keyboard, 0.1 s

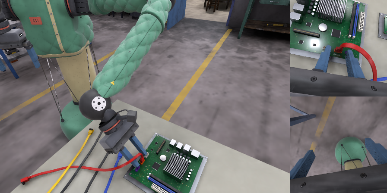R -463 285 535, 0 100 0, -99 0 -12, 110. L -34 471 274, 55 76 -34, -53 0 -85, 33. Camera 505, -2 64 77, 100 3 0

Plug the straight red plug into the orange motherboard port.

L> a5 r7 w3
